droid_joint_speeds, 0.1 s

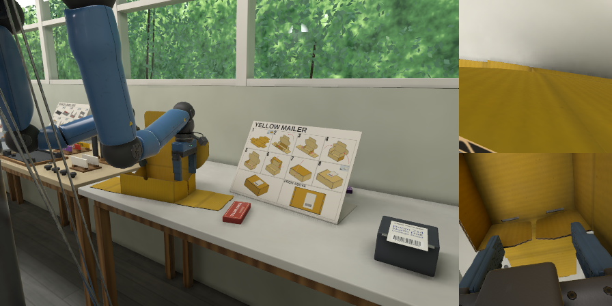R joints -12 5 105 0 -109 -88, 451 -138 88, 1 0 -100, 99 17 1, 87. L joints -24 -4 112 -12 -89 31, 458 99 92, 37 6 -93, 16 -99 0, 0. Torso joints 736. Base. Camera -317 -829 405, 82 53 -23, 55 -84 1

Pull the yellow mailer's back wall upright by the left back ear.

[0.00, 0.03, -0.07, 0.00, -0.02, 0.00, 0.08, 0.00, 0.02, 0.17, 0.00, -0.18, -0.04, 1.00, 0.000, 0.000, 0.000, 0.00]
